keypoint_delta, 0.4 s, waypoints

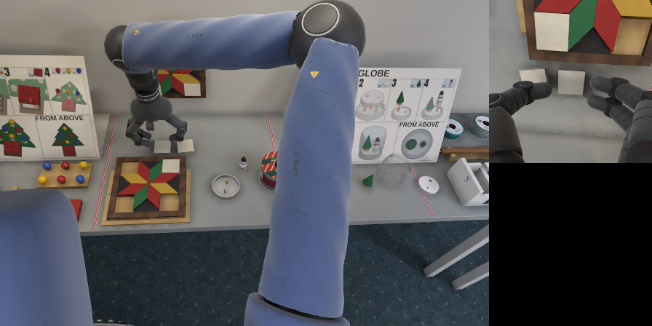R -196 806 666, 5 100 0, -100 5 -6, 53, tips 0 -38 161, 15 37 163, -15 37 163. Base. Camera 859, 6 80 59, 100 -7 0

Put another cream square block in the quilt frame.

R500537499496500499506499500t500504497i500497498m500497498 B500500500
